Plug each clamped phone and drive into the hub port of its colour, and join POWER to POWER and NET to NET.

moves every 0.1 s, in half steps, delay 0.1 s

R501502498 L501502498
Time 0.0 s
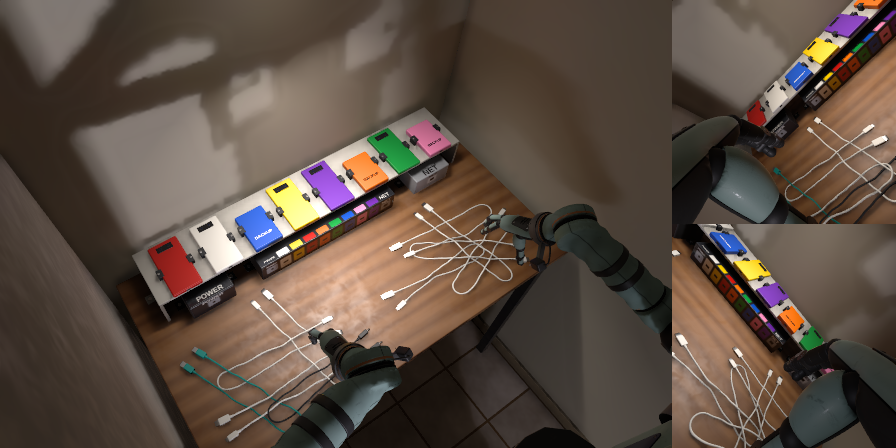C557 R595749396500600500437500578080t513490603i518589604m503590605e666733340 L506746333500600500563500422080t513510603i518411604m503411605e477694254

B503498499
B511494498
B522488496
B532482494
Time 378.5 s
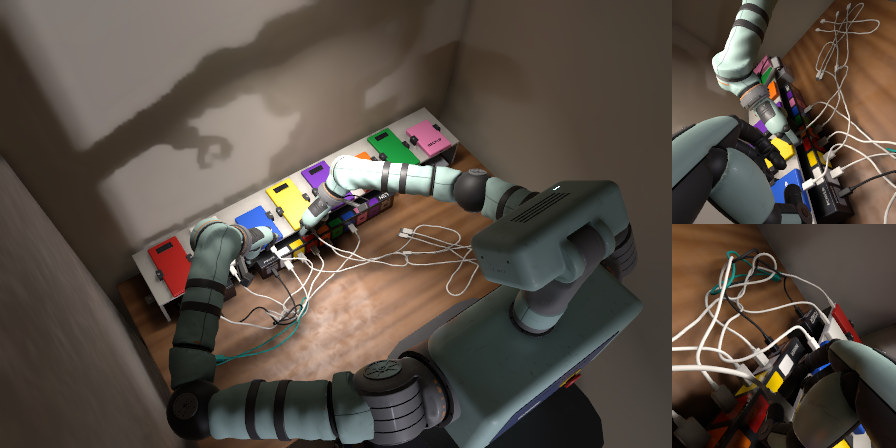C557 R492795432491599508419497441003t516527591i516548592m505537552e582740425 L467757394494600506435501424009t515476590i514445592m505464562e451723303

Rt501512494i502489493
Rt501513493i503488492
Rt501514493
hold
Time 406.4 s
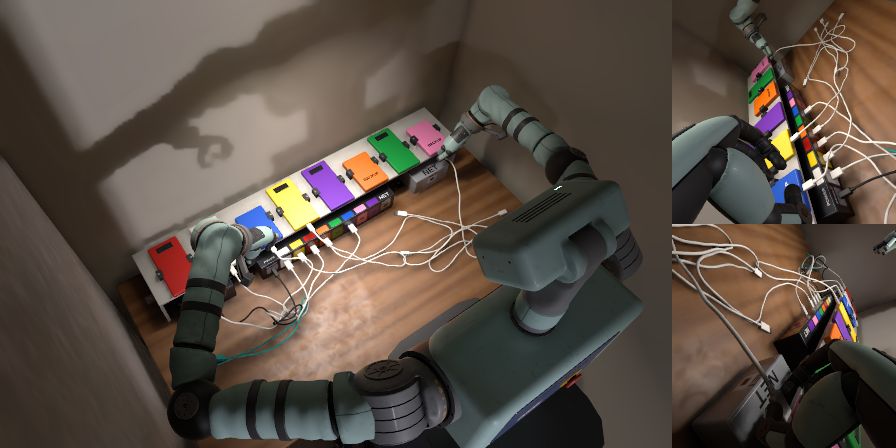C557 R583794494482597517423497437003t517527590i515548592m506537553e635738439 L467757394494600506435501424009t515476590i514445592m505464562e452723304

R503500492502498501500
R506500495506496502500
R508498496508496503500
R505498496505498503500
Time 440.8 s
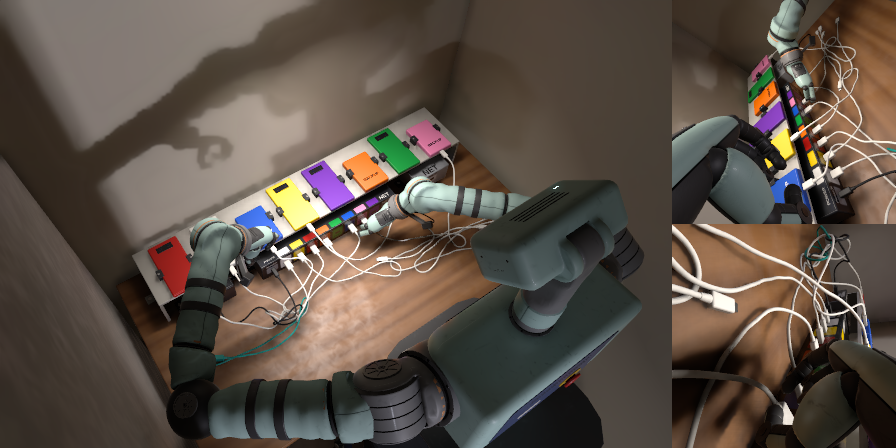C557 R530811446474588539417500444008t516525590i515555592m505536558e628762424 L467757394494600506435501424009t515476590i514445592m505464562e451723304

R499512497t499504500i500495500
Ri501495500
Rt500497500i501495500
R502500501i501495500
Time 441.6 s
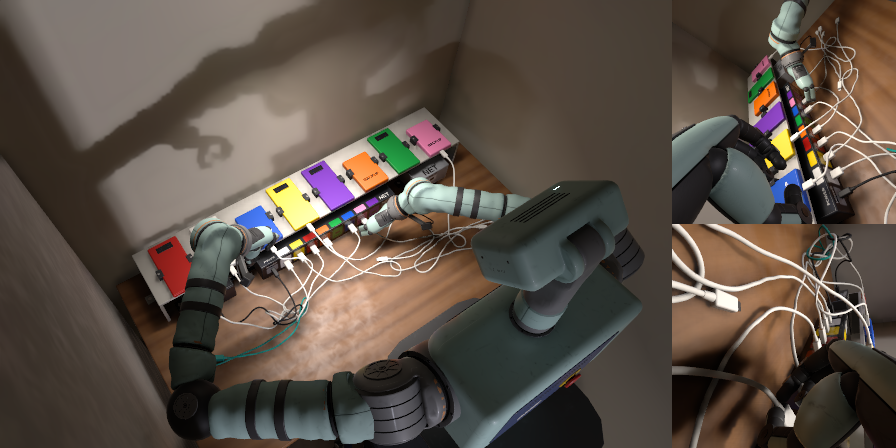C557 R530812446474588539417500444002t514525590i516544591m505537562e628762423 L467757394494600506435501424009t515476590i514445592m505464562e451723304

R499496504t502519490i503487490m500500497
R498500506t502518491i503487491
R496500509i503486491m500500497
R495500511500500500500
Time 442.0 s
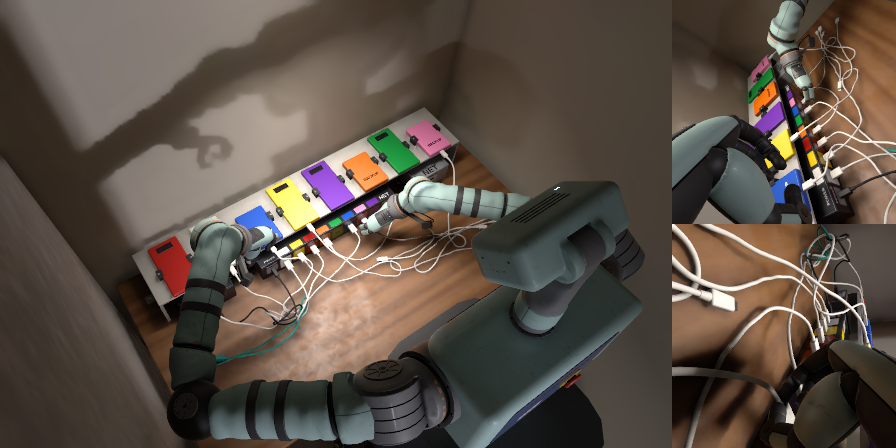C557 R530811446474588539417500444000t515529590i516543590m506537559e628762424 L467757394494600506435501424009t515476590i514445592m505464562e451723304

R495500514t502518490i503485490m500500497
R494502515
R493502517
R493500517m500500498
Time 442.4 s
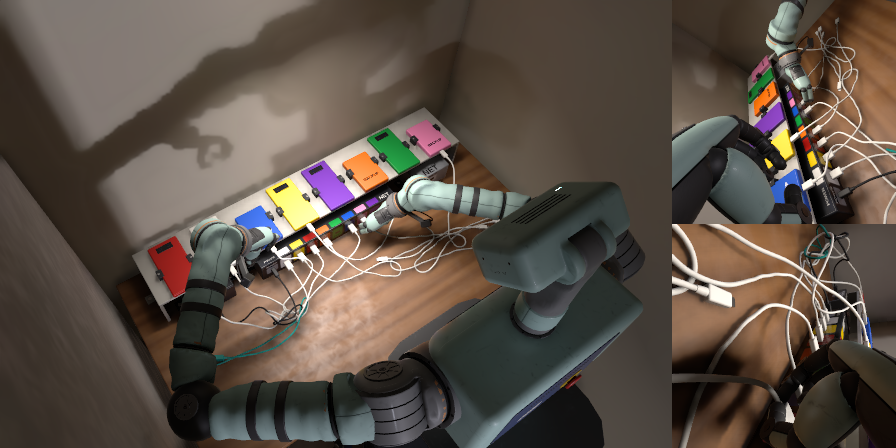C557 R529811447474588539417500444000t515529590i516543591m506537556e627761424 L467757394494600506435501424009t515476590i514445592m505464562e451723304

R493500517
R495500518
Rt501517490i503484489m500501498
hold
hold
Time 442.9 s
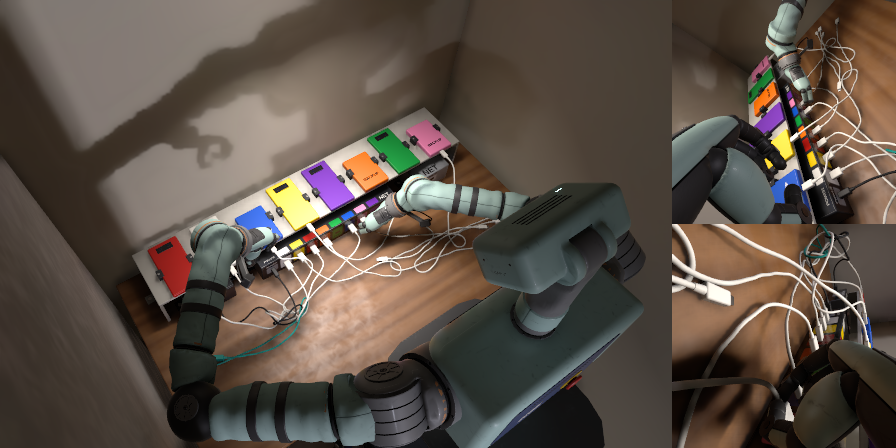C557 R528811447473588539418500443000t516530590i516543591m506538553e626761424 L467757393494600506435501424009t515476590i514445592m505464562e451723304

R498500513t501516491i503486490
R502500508t500508495i501494495m500499503
R504500505t499498499i499506499m500498506
R506500502t498494501i498511501m500500506
R506496499t498492501i498512501m500500505
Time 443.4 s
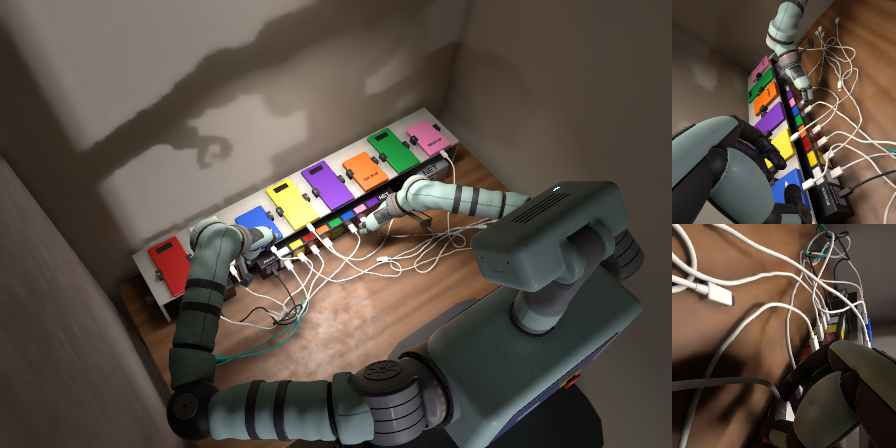C557 R529811447474588539417500444000t516531589i516545590m506537556e627761424 L467757394494600506435501424009t515476590i514445592m505464562e451723304

R505492496i498510502m500500502
R506480492498494499500i499507501m500500503
R508464484498486499500t500500501i500501500
R518446471497470498500i500498500
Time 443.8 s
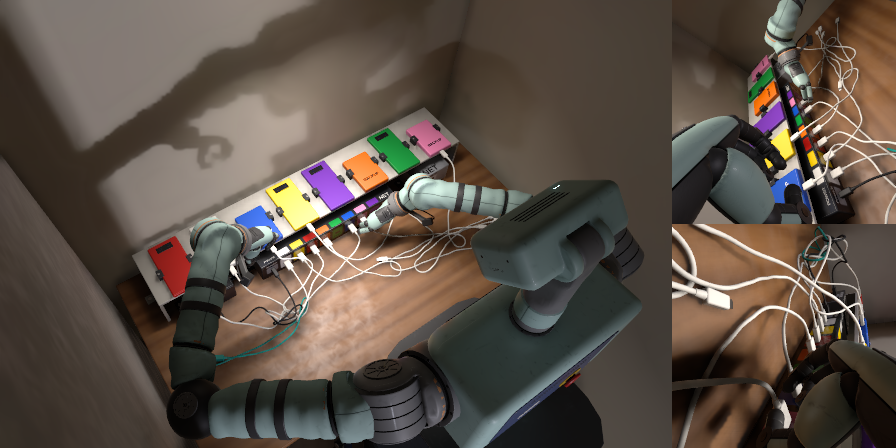C557 R530809446473588538418500442011t514523590i514557592m506536561e628760425 L467757394494600506435501424009t515476590i514445592m505464562e451723304

R524438458493454495500t500501500e511462530
R523458453493440493500e495468525
R518484452492432490500
R517498454493430488500
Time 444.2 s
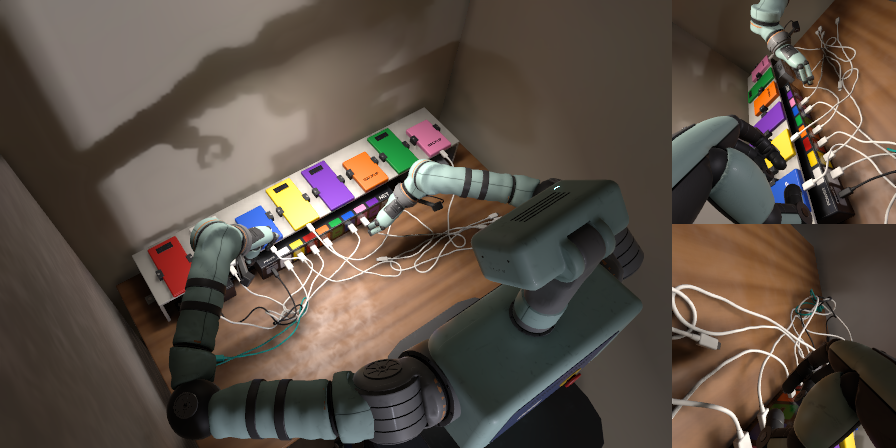C557 R534797438466590525441500419010t514524591i514556592m506537562e631753431 L467757394494600506435501424009t515476590i514445592m505464562e451723304

R516504455495430489500
R513510463497434491500
R510514471498442489500
R505514482498458492500
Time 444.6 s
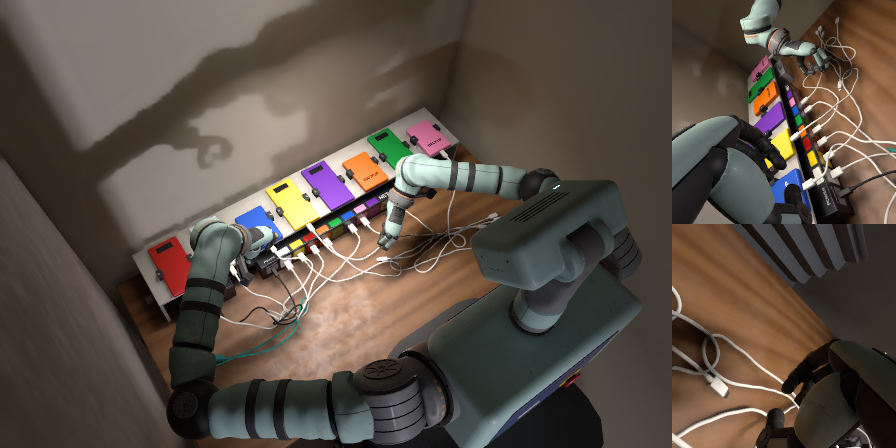C557 R537798428465594504489500401009t514524590i514556592m506537562e622749434 L467758394494600506435501424009t515476590i514445592m505464562e451723304

R503512492501474496500
R502508497
hold
R501502498500500500500
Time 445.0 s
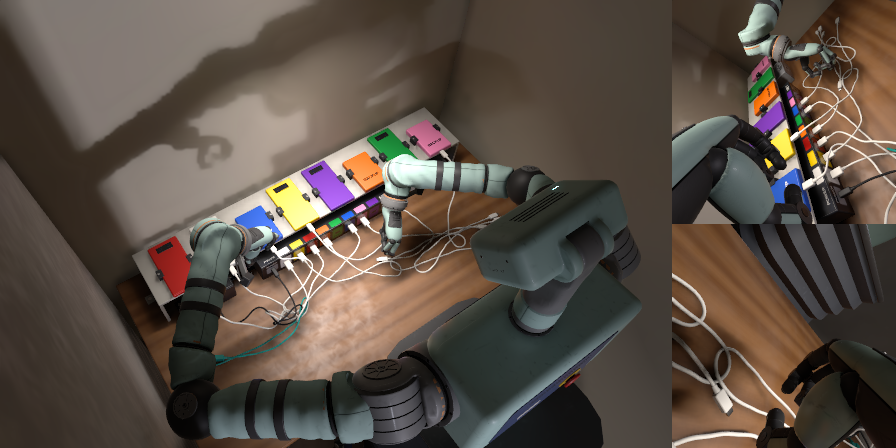C557 R538800426469595497511500401009t514524590i514556592m506537562e615748434 L467758394494600506435501424009t515476590i514445592m505464562e451723304

hold
R498506499t500496500i500503500
R489528498501504498500
R481554496499508497500
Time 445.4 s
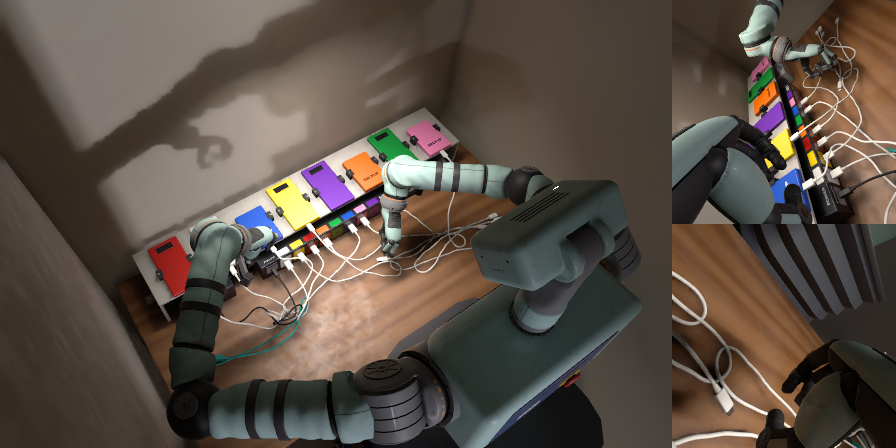C557 R537802426469595497511500401012t514522590i514557592m506537562e615748434 L467757394494600506435501424009t515476590i514445592m505464562e451723303

R479564495499510497500
R483562496501508498500
R491548496503506499500
R497532498
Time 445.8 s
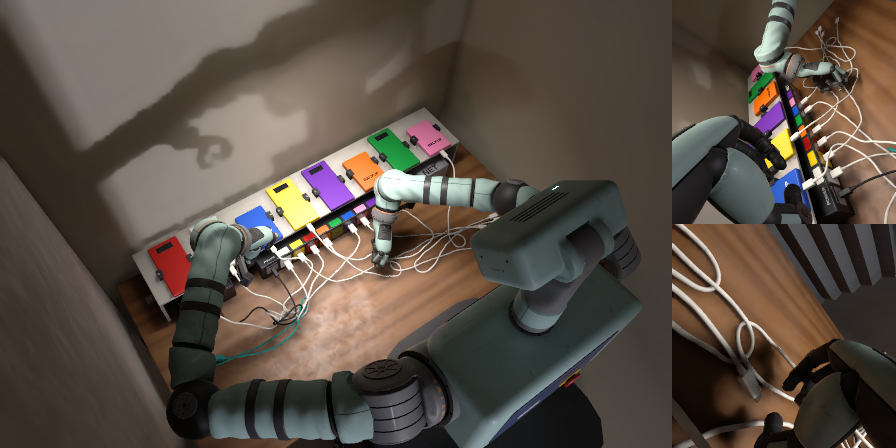C557 R533815425471596498505499400015t514520590i514558592m506537562e608754429 L467758394494600506435501424009t515476590i514445592m505464562e451723304

R500518500
R503510499
R514506500
R523506501
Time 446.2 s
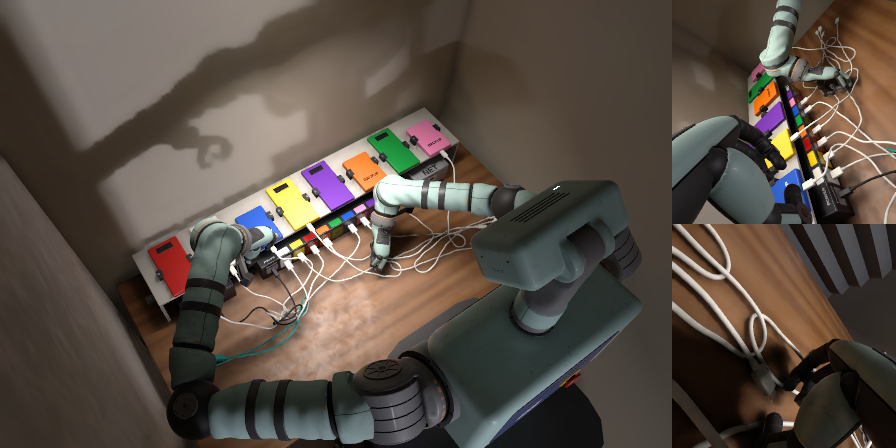C557 R533818425471596499504500400015t514520590i514558591m506537562e607755427 L467757394494600506435501424009t515476590i514445592m505464562e451723304

R529506500i500501500
R533506501
R533504501
R528504502i500501501
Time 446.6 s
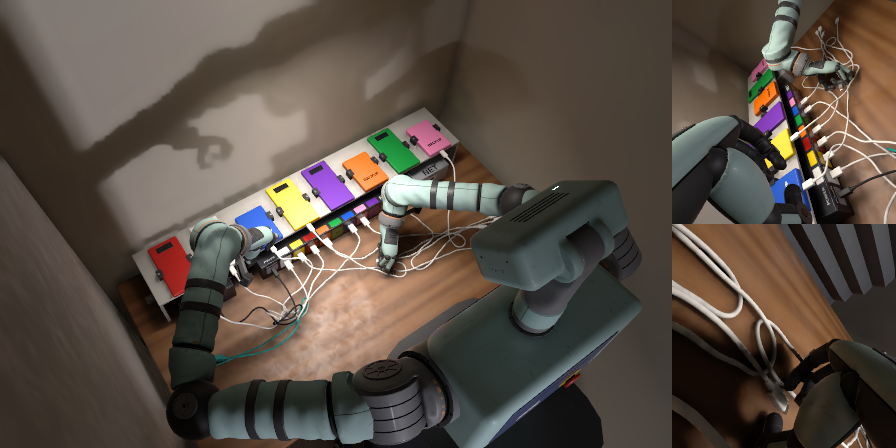C557 R538818425471596499504500400015t514520590i514559591m506537562e612756428 L467758394494600506435501424009t515476590i514445592m505464562e451723304

hold
R507506500
R504508501i500499501
R503508499
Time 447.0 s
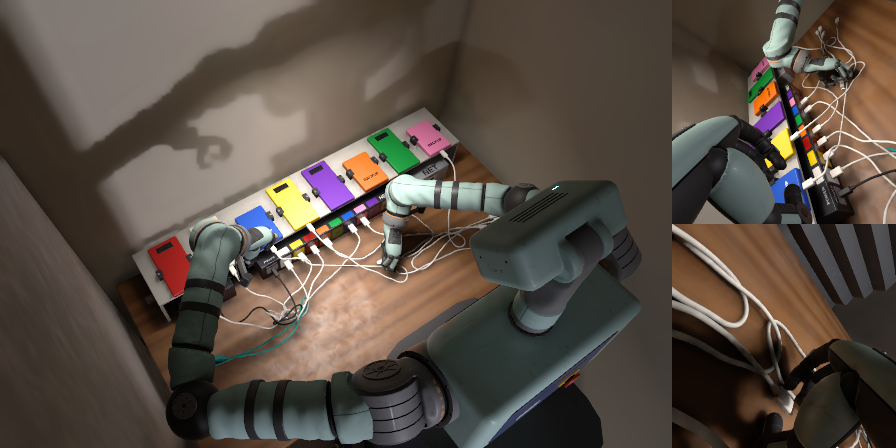C557 R540818425471596499504500400015t514520590i514559591m506537562e615756428 L467758394494600506435501424009t515476590i514445592m505464562e451723303

hold
hold
R503506502t500497500i500503501
Ri499504501
Ri499505501
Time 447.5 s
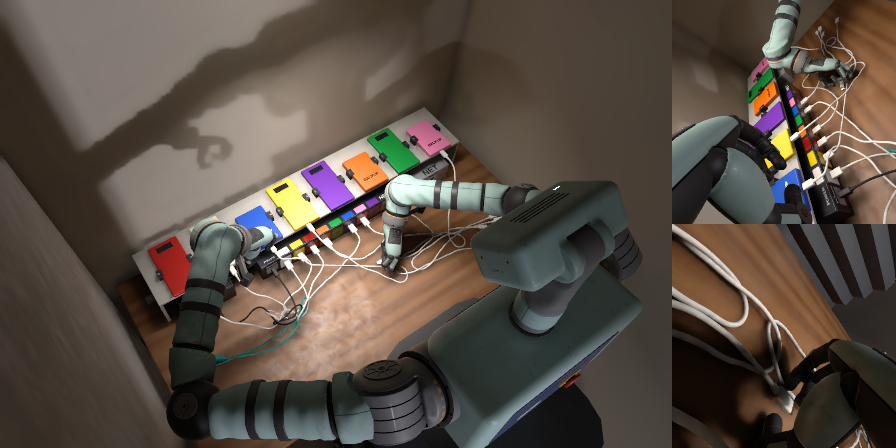C557 R540818425471596499504500400017t514519590i514560591m506537562e615756428 L467758394494600506435501424009t515476590i514445592m505464562e451723304

hold
R504506498
Ri499504502
hold
Rt500499500
Ri499505502
hold
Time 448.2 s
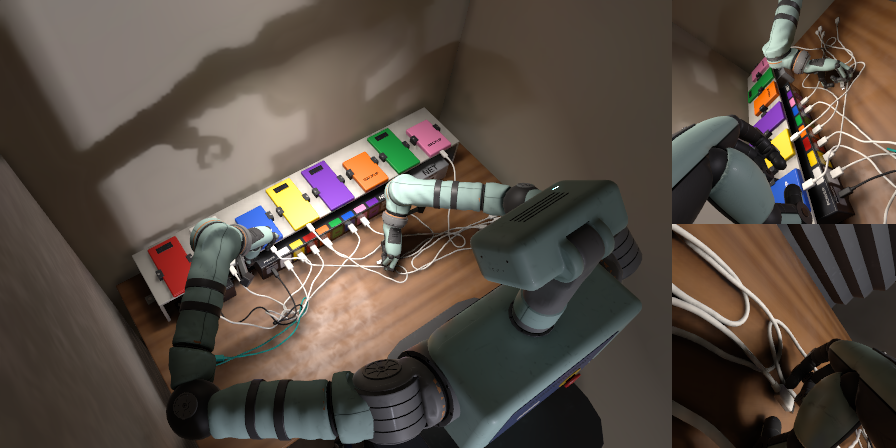C557 R540818425471596499504500400020t514517590i514561591m506537562e615756428 L467757394494600506435501424009t515476590i514445592m505464562e451723304

Rt500503500i500500501
Rt500505500i500496501
hold
Ri500496500
Rt500502500i500495500
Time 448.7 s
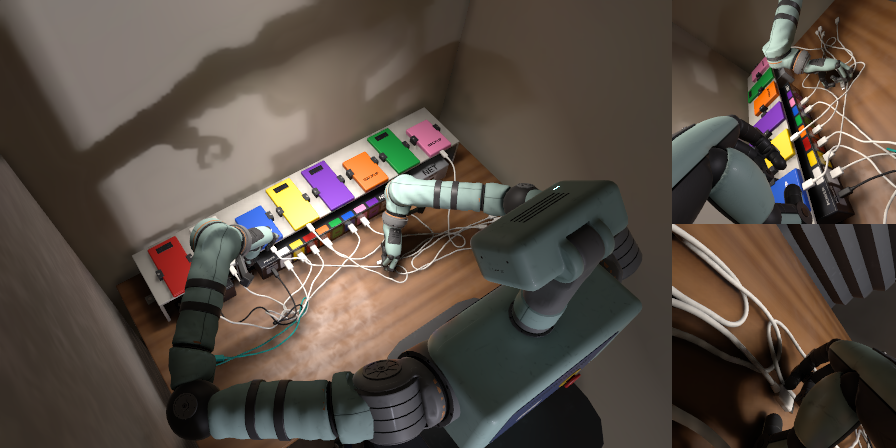C557 R540818425471596499504500400015t514520590i514560591m506537562e615756428 L467757394494600506435501424009t515476590i514445592m505464562e451723304

hold
Rt500502500i500500501
Rt501502500i500501500
Rt501502499i501495499m500500499
R504508501t500499500i500498500m499500500
Rt500499500i500499500
Rt500506498i501493498m500500499
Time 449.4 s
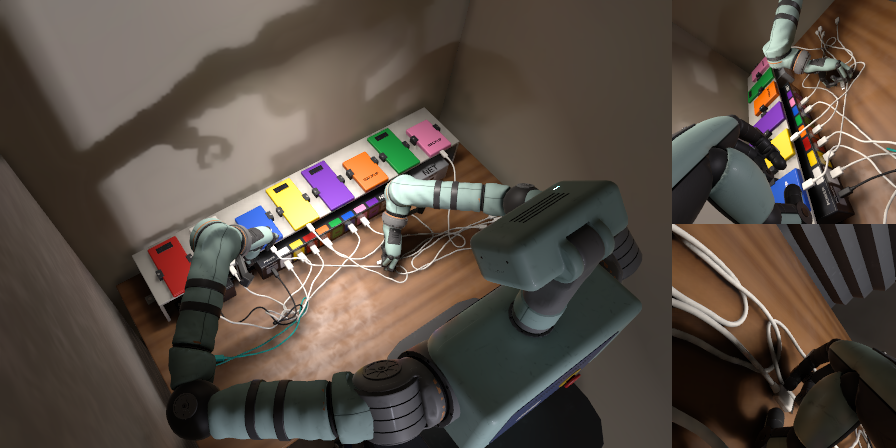C557 R540818425471596499504500400012t514523590i514559591m505537562e615756428 L467757394494600506435501424009t515476590i514445592m505464562e451723304

Rt501514495i502487495m500500497
Rt502517492i503483492
Rt500496502i499503502m500500502
Rt500498501i500497501m500500502
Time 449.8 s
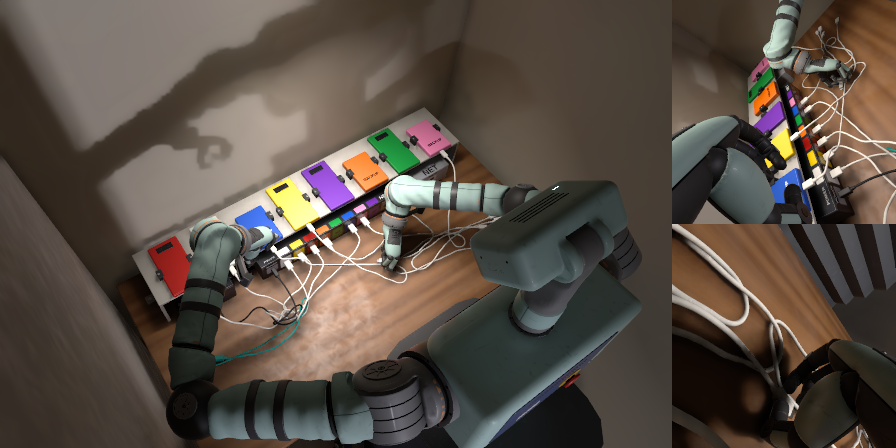C557 R540818425471596499504500400002t515531588i515553589m505537559e614756428 L467758394494600506435501424009t515476590i514445592m505464562e451723304

Rt501505498i502491497m500500499
Rt502513494i503486494
Rt499495502i499502502m500500502
Rt499493503i499503503m500500503
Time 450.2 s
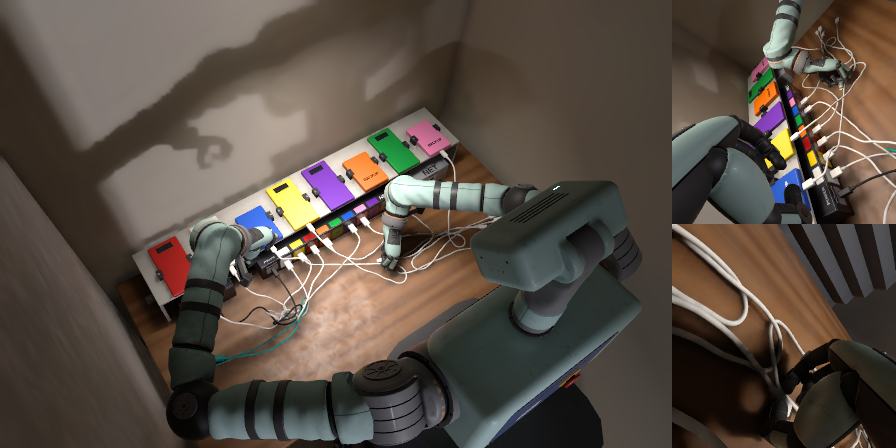C557 R539818425471596499504500400001t515531589i517552590m505537559e614756428 L467757394494600506435501424009t515476590i514445592m505464562e451723304

Rt499491503i497504503
Rt499495501i497504503
Rt500499500i498504503
Rt500501499i498504503
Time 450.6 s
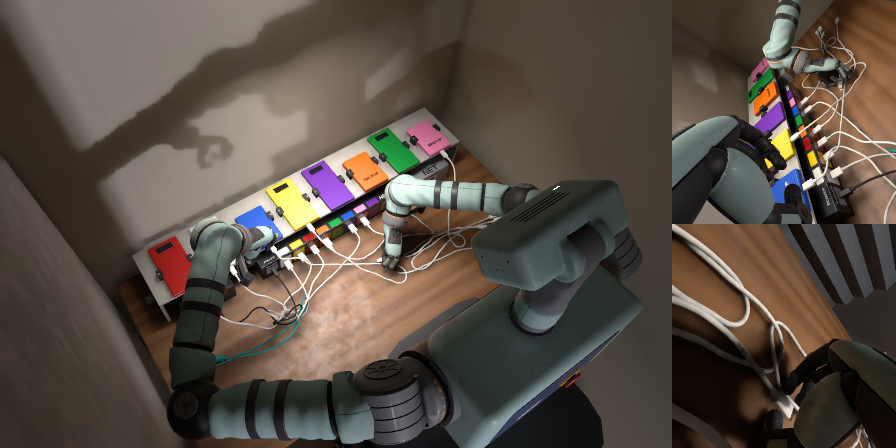C557 R540818425471596499504500400009t514523591i515553591m505537562e615756428 L467757394494600506435501424009t515476590i514445592m505464562e451723304

R501502498
Ri498505503
Rt500501500
hold
hold
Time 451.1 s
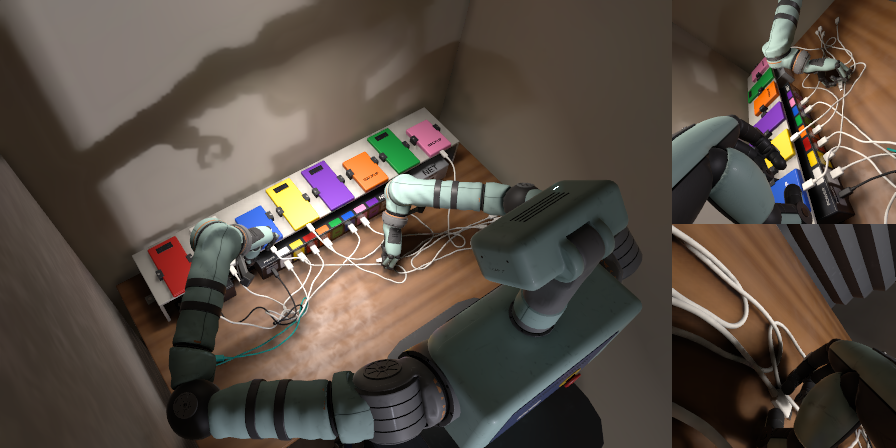C557 R540818425471596499504500400008t514524591i514555592m505537562e615756428 L467757394494600506435501424009t515476590i514445592m505464562e451723304

hold
R501502498
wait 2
Ri499503501
Rt500499500i499504500
hold
R503504499
R504504505t500499500
R502502511i499501500
R503502517500500500500
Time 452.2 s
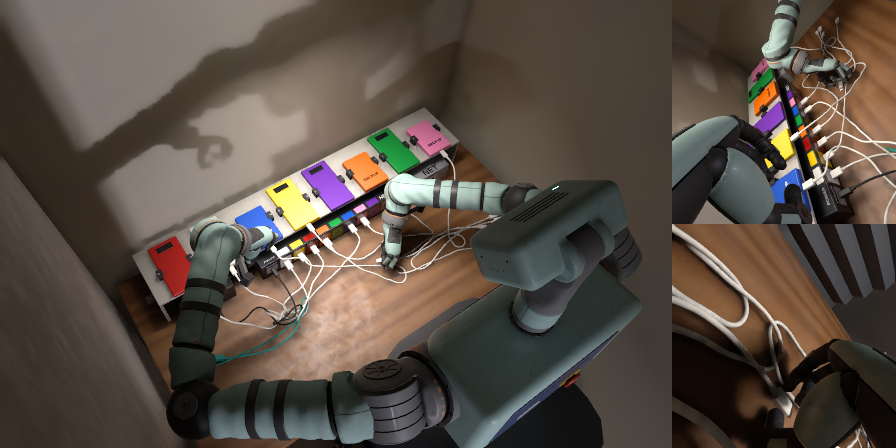C557 R540818426471596499504500400011t514524591i514559592m505537562e614756428 L467757394494600506435501424009t515476590i514445592m505464562e451723304

R502504518i499498500
R502504518i500497500
R501504516i500496499
R502508508i500494499
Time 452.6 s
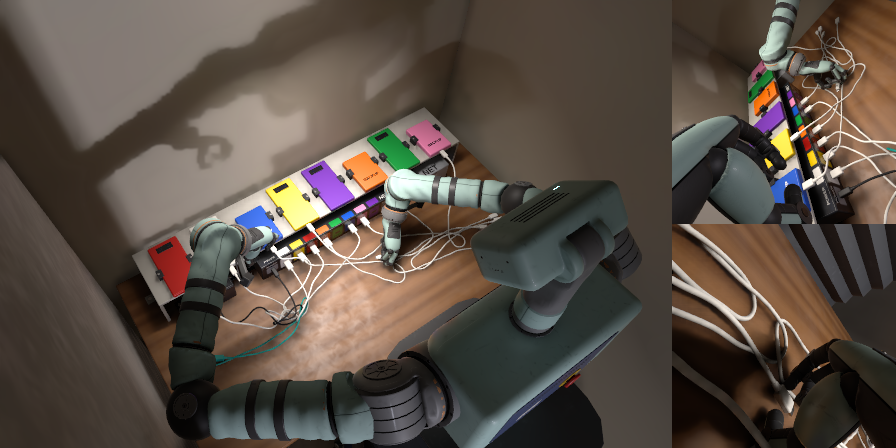C557 R540818429471596499504500400013t514523591i514560593m505537562e613755429 L467757394494600506435501424009t515476590i514445592m505464562e451723304

R502508501
R503510499i500494499
R503512499i500494499
Ri500494499
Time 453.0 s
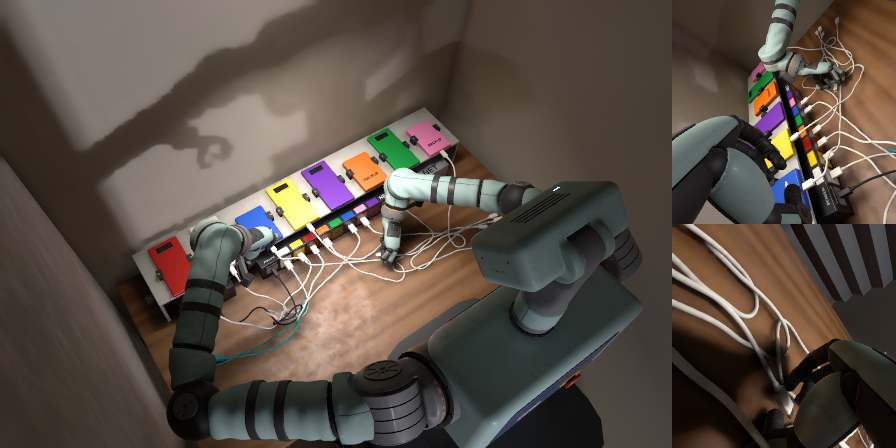C557 R539818430471596498504500400012t514523591i514558592m505537562e612755429 L467757394494600506435501424009t515476590i514445592m505464562e451723304

Ri500494500
Ri500494500
hold
Ri500494500
Rt500496500i500498500
R503508499t499492500i499503500
R503506492t499492500i499505500
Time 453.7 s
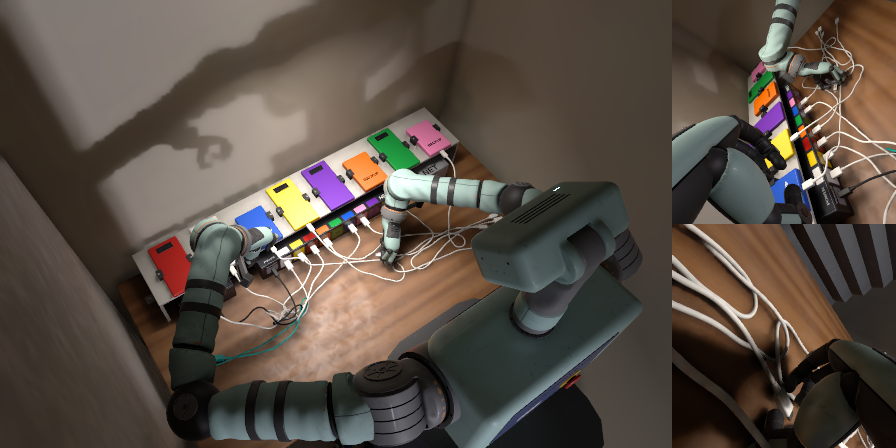C557 R539818429471596498504499400011t514523591i514557591m505537562e612755429 L467757394494600506435501424009t515476590i514445592m505464562e451723304

R502506489i498506501
R503504488i498508501
R503504488i498508502
R503504488i498508502
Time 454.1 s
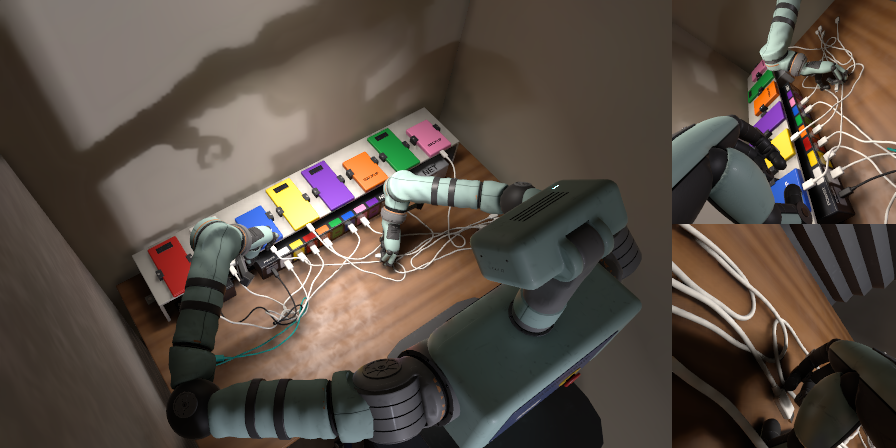C557 R539818428471596499504500400020t514515591i514559590m505537562e613756428 L467758394494600506435501424009t515476590i514445592m505464562e451723304

R502504487i498507502
R501504488
R501498491
R502492494
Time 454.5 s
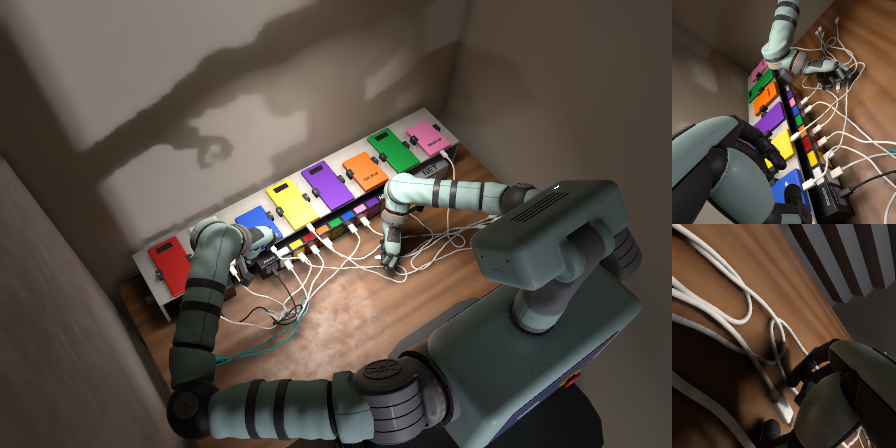C557 R539818426471596499504500400023t513515591i513564591m505537562e614756428 L467757394494600506435501424009t515476590i514445592m505464562e451723304

R503482499
R503468507i500498499
R501458513i501496499
R500456514
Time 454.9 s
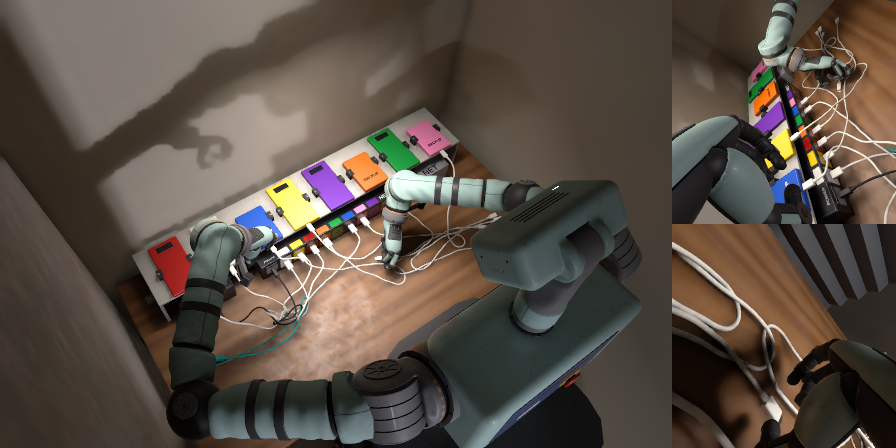C557 R540814426471596499504500400025t513515591i513567592m505537562e615754430 L467757394494600506435501424009t515476590i514445592m505464562e451723304

R500474510
hold
hold
hold
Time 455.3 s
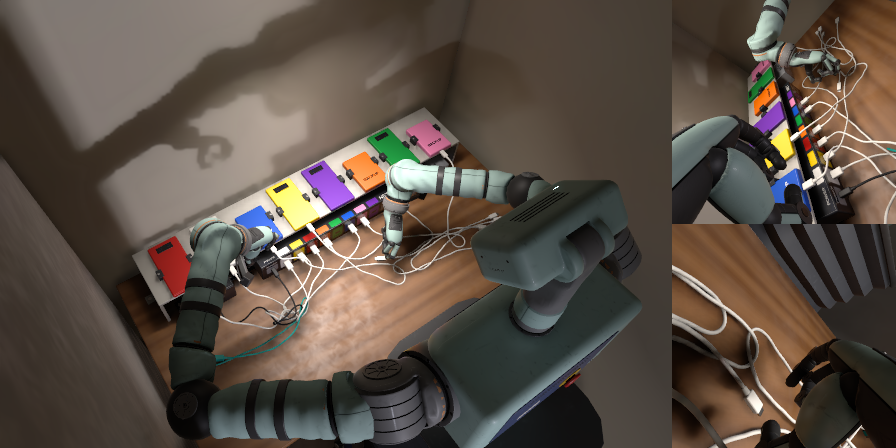C557 R539808429471596499504500400023t513515591i514564591m505537562e616751432 L467757394494600506435501424009t515476590i514445592m505464562e451723303

R502514494t500504500i500495500
R501528488499498502500t501509500
R499536487t501509500i500495500
R500536490500498500500t501504500i501495500
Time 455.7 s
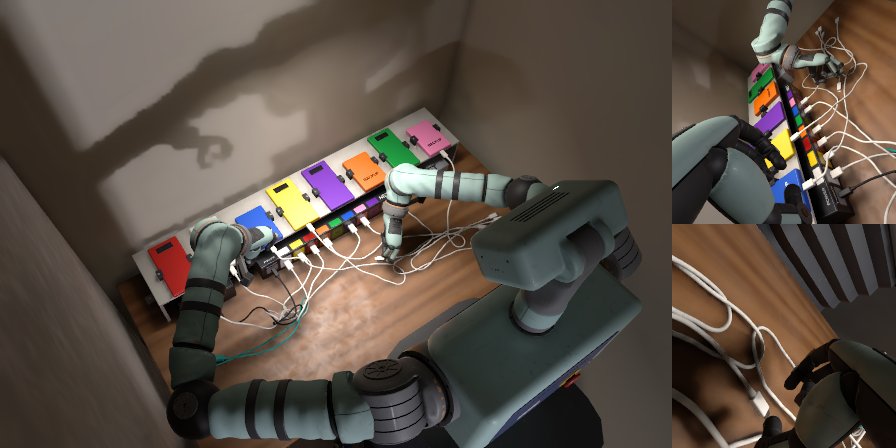C557 R539811427471596498505499400016t514520591i514560591m505537562e615753431 L467757394494600506435501424009t515476590i514445592m505464562e451723304

R500530493502498501500t500499500i500495500
R502524494t500499500i500497500
R502518497t500501500
R501514498t500500499i500498499
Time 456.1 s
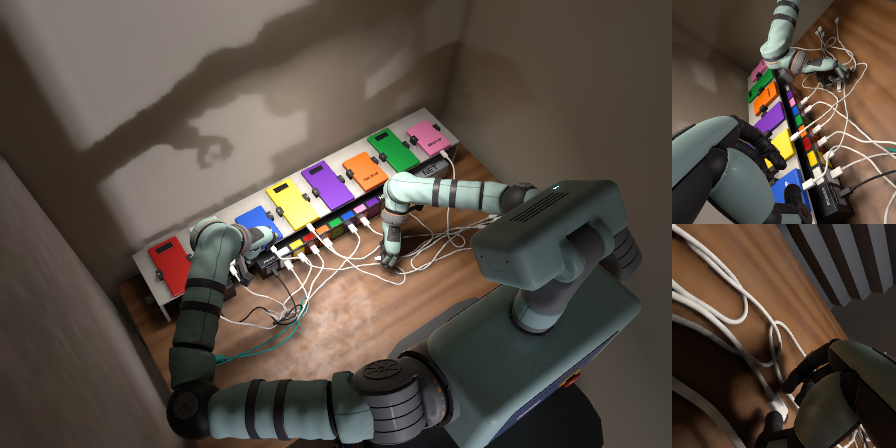C557 R539817426470595498506500400012t514522591i514555592m505537562e614756428 L467757394494600506435501424009t515476590i514445592m505464562e451723304

R501512498t500506497i501492497m500500498
R501512498t500501499i500499500m501500500
Rt501508498i501493498m500500499
Rt502512496i502489496m500500497
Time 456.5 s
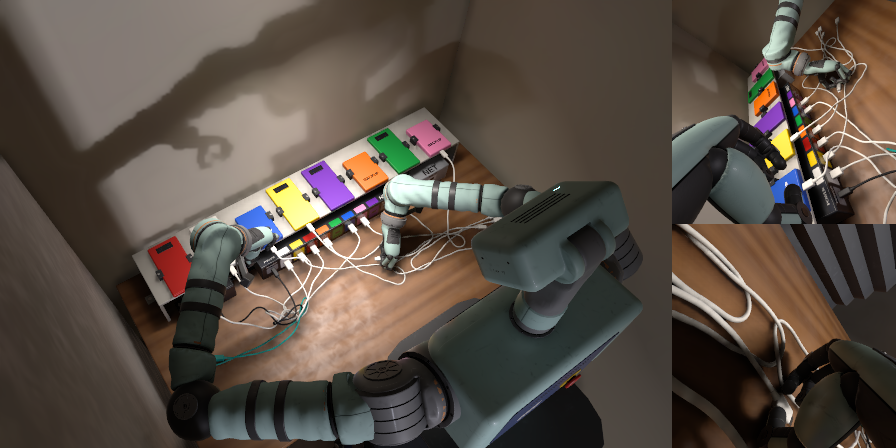C557 R539819425470595498506500400007t514525589i515553589m506537561e613757428 L467757394494600506435501424009t515476590i514445592m505464562e451723304

Rt502513495i503487495m500500497
Rt500495502i499504503m500500502
Rt499493502i498505503
Rt499492503i496506504
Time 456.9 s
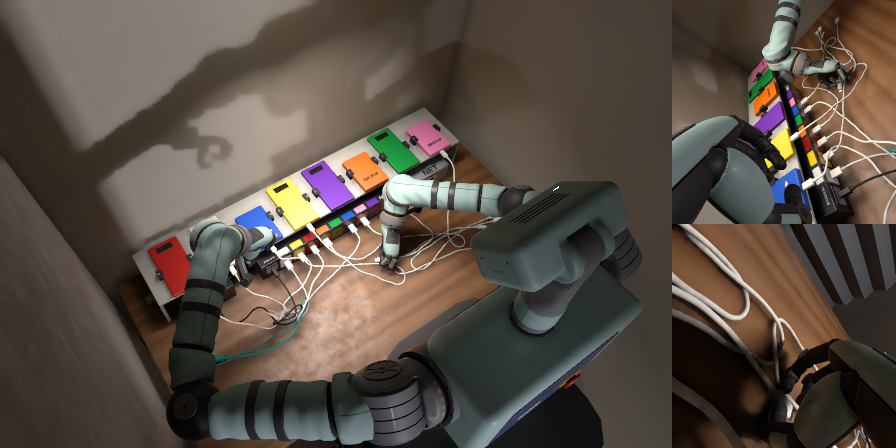C557 R539819425470595498506500400003t515528589i517551589m505536561e613757428 L467757394494600506435501424009t515476590i514445592m505464562e451723304

Rt500496501i497506504
Rt500504500i499499503
Rt500504500i500498502
Rt500504500
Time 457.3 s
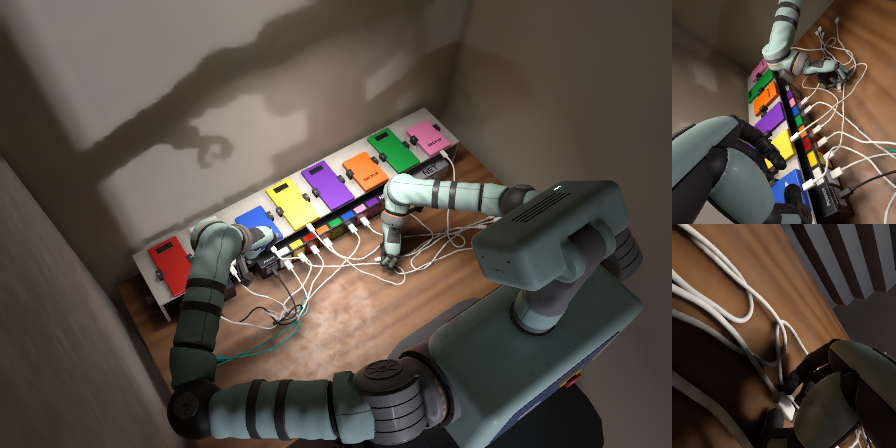C557 R539819426470595498506500400007t514525591i515552590m505537563e613756428 L467757394494600506435501424009t515476590i514445592m505464562e451723304

Rt500503500i499502502
Rt500503500
Rt500499500i499501502
Rt501503498i501496500m500500498
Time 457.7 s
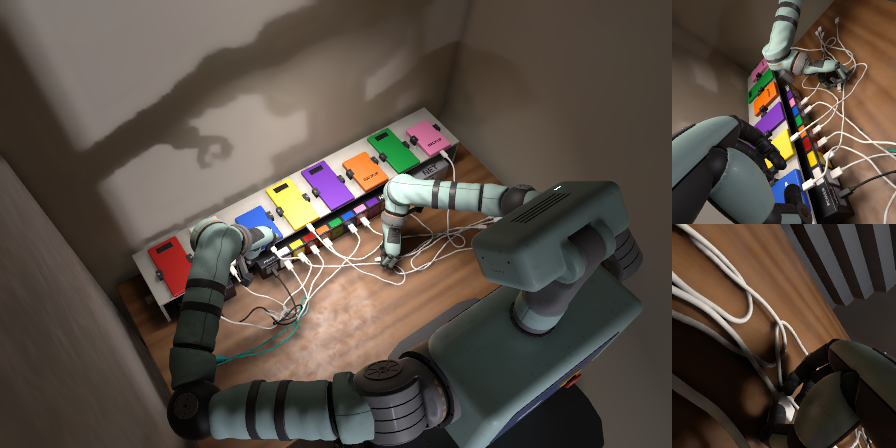C557 R539819426470595498506500400003t514528591i515552590m505537563e613757428 L467757394494600506435501424009t515476590i514445592m505464562e451723304

Rt501508495i501491497m500500497
R500508500t502512494i502489496
R501502503m500500497
R501494503m500500497
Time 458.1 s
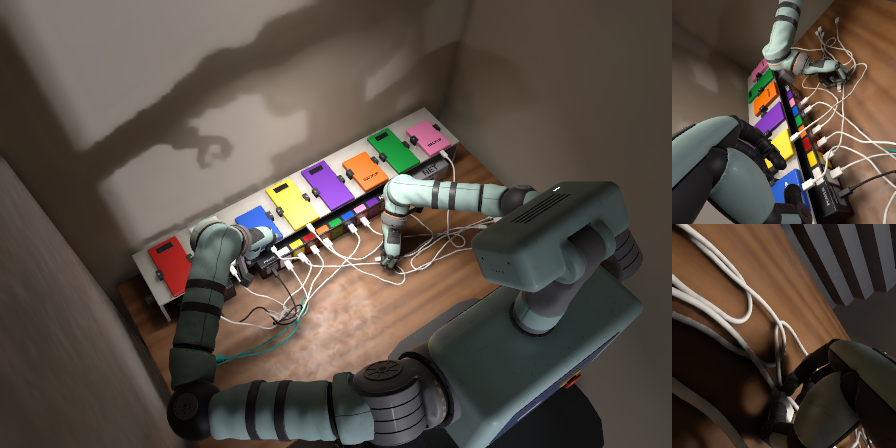C557 R539818425470595498506500400002t515529590i515550589m505537560e613757428 L467757394494600506435501424009t515476590i514445592m505464562e451723304

R502482501t501511494i502489495
R501476498t501511494i502489495m500500497
R501484498t501507496i501492497
Rt500505497i500495498m500500497
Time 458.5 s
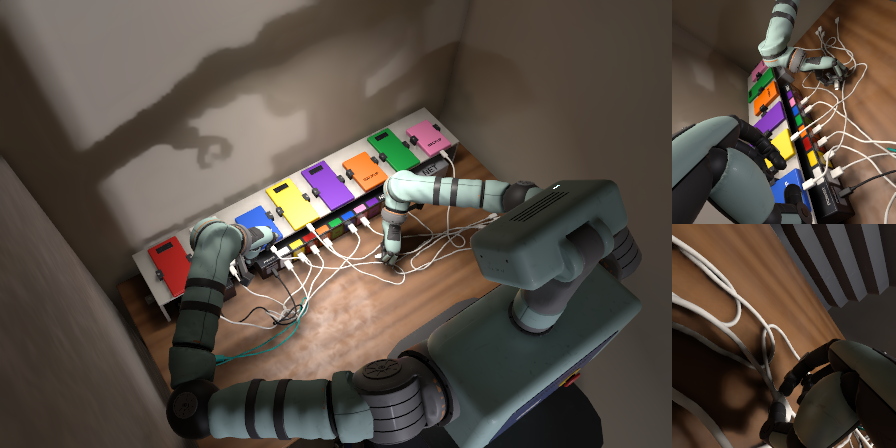C557 R539815426470595498506500400002t515529590i517550591m505537556e614755429 L467757394494600506435501424009t515476590i514445592m505464562e451723304

hold
Rm500500498
R502504504m500501498
R501514516
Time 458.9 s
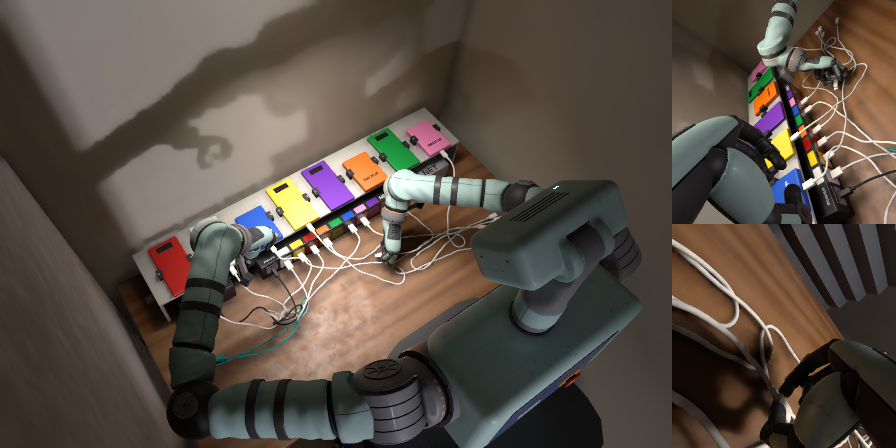C557 R539814426470595498506500400002t515528590i516550591m506537554e614755429 L467757394494600506435501424009t515476590i514445592m505464562e451723304

R500520522
R501522513
R501520503
R503514499
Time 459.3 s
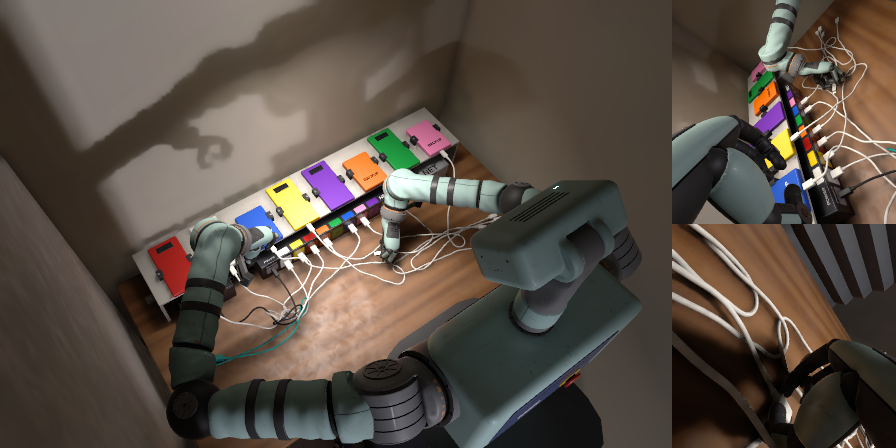C557 R539818429470595498506500400003t515528590i516550591m506538553e612755428 L467757394494600506435501424009t515476590i514445592m505464562e451723304

R503508499t501506498i501494498
Rt501508497i501493497
R503506499t501509496i501492497
R503498499t501511496i501491496
R503488499t501512495i502490495
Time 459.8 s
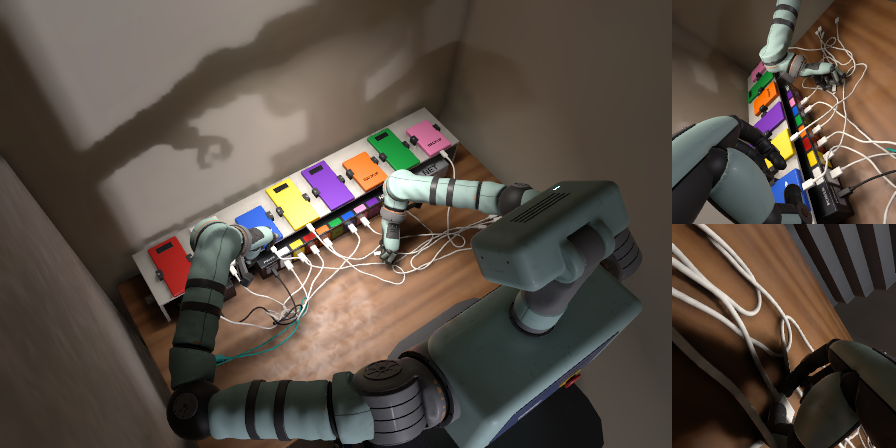C557 R539819429470595498506500400003t515528590i515549590m506538553e612756428 L467757394494600506435501424009t515476590i514445592m505464562e451723304

R501478498
R501476498t501508497i502493497
R501486498t500506497i500494497
Rt501505497
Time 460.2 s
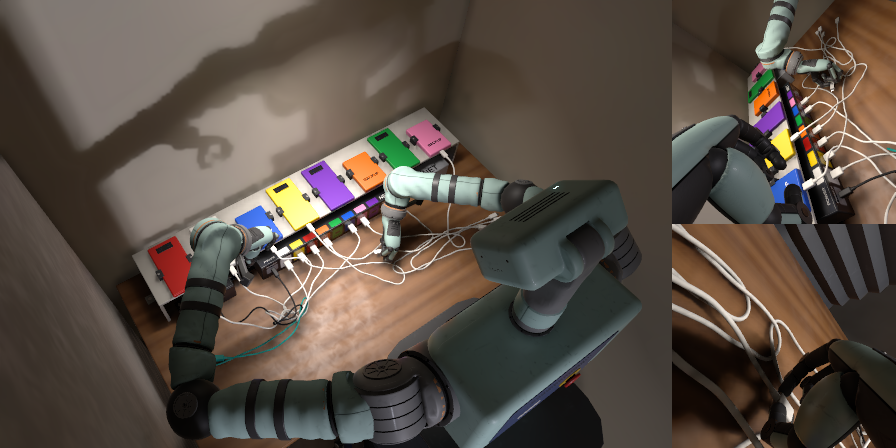C557 R539815429470595498506500400002t515529590i516550591m506538553e613754430 L467757394494600506435501424009t515476590i514445592m505464562e451723304

Ri500494497
Rt501506497
R501496498500502500500
R502480501500508500500
